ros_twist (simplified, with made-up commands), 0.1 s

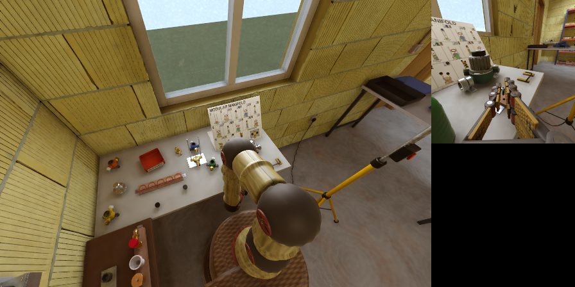R 409 -235 55, 56 -81 -18, -82 -57 -1, 8. Base. Camera 47 162 940, 57 -23 -79, -38 -93 0

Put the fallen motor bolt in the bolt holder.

twist: {linear: {x: 0.000, y: -0.003, z: -0.011}, angular: {x: 0.00, y: 0.00, z: 0.00}}
gripper: {position: 0.000}
cmd_vel: {linear: {x: 0.000, y: 0.000}, angular: {z: 0.00}}
